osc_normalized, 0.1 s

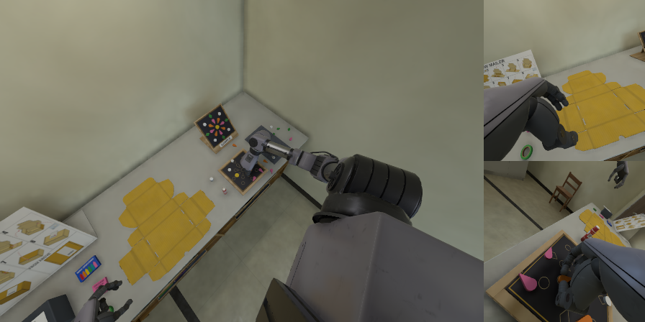R 324 -379 792, 0 0 -100, 13 99 0, 5, tips 15 30 108, 22 55 110, 5 45 63, -12 42 56, -28 39 51. L 440 282 1013, -7 -34 -94, -98 18 1, 50, tips 15 -14 124, 23 -79 125, 5 -79 125, -11 -41 66, -27 -38 59. Base. Head -60 65. Camera 190 -53 1660, 21 -37 -90, -87 -50 0

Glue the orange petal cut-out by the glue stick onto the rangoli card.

[-0.002, -0.001, 0.004, 0.000, 0.000, 0.000, 0.87, 0.000, 0.000, 0.000, 0.000, 0.006, 0.000, 0.000, 0.000, 0.000, 0.000, 0.000, 0.000, 0.000, 0.000, 0.000, 0.000, 0.000, 0.000, 0.000, 0.000, 0.000, -0.05, 0.000, 0.000, 0.000, 0.000, 0.000, 0.000, 0.000, 0.000, 0.000, 0.000, 0.000, 0.000, 0.000, 0.000, 0.000, 0.000, 0.000, 0.000, 0.000, 0.000]
